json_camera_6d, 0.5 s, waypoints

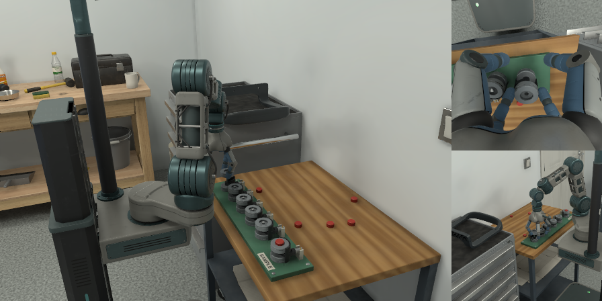R -30 77 1429, 3 92 38, 54 -33 77, 76, tips 0 -52 158, 52 0 157, 0 43 158, -44 0 158. Base. Camera 714, -3 -92 -39
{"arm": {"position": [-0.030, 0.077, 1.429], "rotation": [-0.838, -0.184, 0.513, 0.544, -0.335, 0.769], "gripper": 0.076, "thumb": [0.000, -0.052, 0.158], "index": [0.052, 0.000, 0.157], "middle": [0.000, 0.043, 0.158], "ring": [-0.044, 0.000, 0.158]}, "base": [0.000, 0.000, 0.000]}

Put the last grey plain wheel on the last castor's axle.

{"arm": {"position": [-0.030, 0.082, 1.430], "rotation": [-0.838, -0.177, 0.516, 0.544, -0.347, 0.764], "gripper": 0.062, "thumb": [0.000, -0.053, 0.157], "index": [0.052, 0.000, 0.157], "middle": [0.000, 0.032, 0.155], "ring": [-0.033, 0.000, 0.155]}, "base": [0.000, 0.000, 0.000]}
